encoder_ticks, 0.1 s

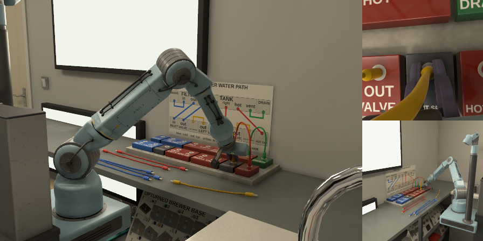R joints 57 43 37 107 6 4 -49, 608 -250 65, 65 5 -76, 9 -100 2, 12. Torso joints 539. Base. Camera -575 -856 474, 79 58 -19, 59 -81 2
2702,2539,2472,3262,2113,2093,1490,12,539,0,0,2048

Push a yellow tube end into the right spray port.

2690,2567,2458,3257,2111,2084,1491,0,538,0,0,2048
